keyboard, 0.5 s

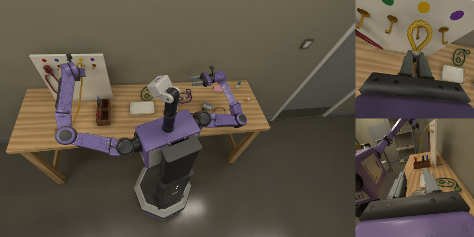R 214 977 1010, -97 6 -25, -25 0 97, 42. L -505 919 931, -11 75 65, 99 0 16, 15. Base. Camera 1283, 9 82 57, 99 -11 0

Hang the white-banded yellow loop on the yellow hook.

L> x15
